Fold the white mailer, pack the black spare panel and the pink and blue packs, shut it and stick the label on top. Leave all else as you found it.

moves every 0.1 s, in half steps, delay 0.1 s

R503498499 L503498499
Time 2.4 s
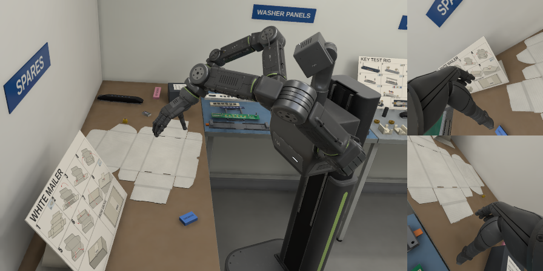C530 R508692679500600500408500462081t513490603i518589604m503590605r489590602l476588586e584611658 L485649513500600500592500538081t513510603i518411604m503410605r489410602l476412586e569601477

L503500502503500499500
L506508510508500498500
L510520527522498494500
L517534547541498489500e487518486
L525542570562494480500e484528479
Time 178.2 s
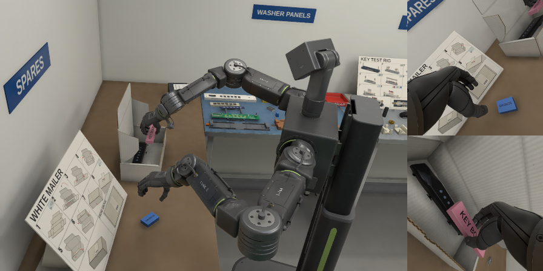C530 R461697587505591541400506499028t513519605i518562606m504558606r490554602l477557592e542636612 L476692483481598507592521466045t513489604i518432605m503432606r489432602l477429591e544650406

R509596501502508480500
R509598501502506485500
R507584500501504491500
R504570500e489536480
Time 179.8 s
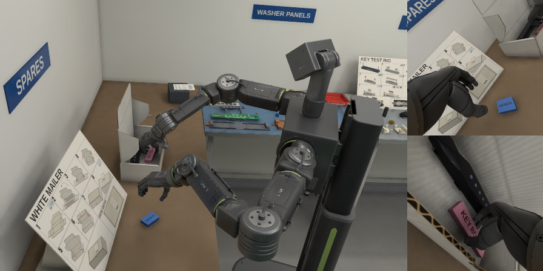C530 R461721587517590541402517504027t513519605i517560605m503558606r490554602l477557592e537650605 L476692483481598508592521466045t513489604i518432605m503432606r489432602l477429591e544650406

Rt500498500i500504500m500502499r500503500l500503500
R503502502t500498500i500505501m500503500r500504500l500504500
Rt500496500i501508501m501507500r500509500l500509500
Rt499497500i501510501m501506500l500507500
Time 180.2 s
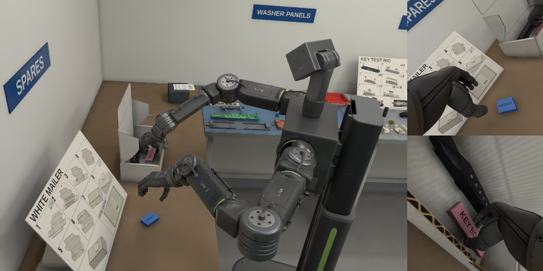C530 R461721587517590541402517504032t513516605i517560605m503561606r490558602l477561592e537650605 L476692483481598508592521466045t513489604i518432605m503432606r489432602l477429591e544650406

Ri501511501m500505499
Ri502512501
R501490503i502513501
R501470503t500501500m500501500
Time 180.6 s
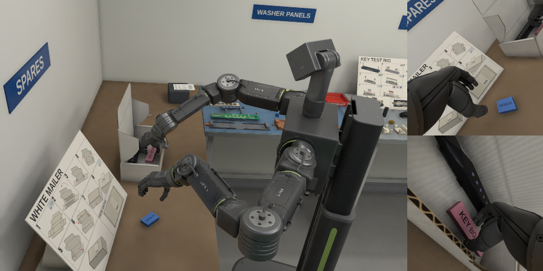C530 R462721587517590541402517504038t512513605i517563605m503566605r489565602l477566592e537650605 L476692483480598508592521466045t513489604i518432605m503432606r489432602l477429591e544650406

R499442502i502511500m500499500
R497418501i500499500
R496400500i499492500
R495392501i499491500m500499500e505448499
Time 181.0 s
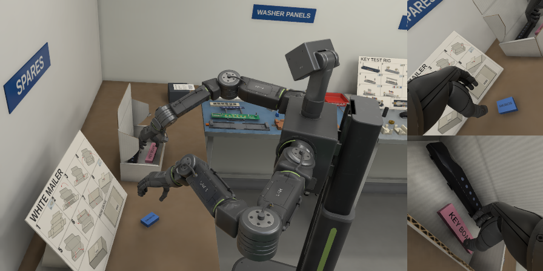C530 R461712587517590541402517504042t513514605i519573606m503565605r489565602l477566592e538646606 L476692483481598507592521466045t513489604i518432605m503432606r489432602l477429591e544650406

R493408500i499494500
R495440501
hold
Ri500499500
